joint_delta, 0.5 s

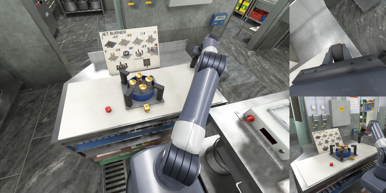R joints 38 67 29 14 53 -24, 699 -438 109, 54 -18 -83, -32 -95 -1, 30. Torso joints 479. Base. Head -14 52. Camera 15 134 648, 60 -15 -79, -24 -97 0

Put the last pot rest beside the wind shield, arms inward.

R465397626476471545470
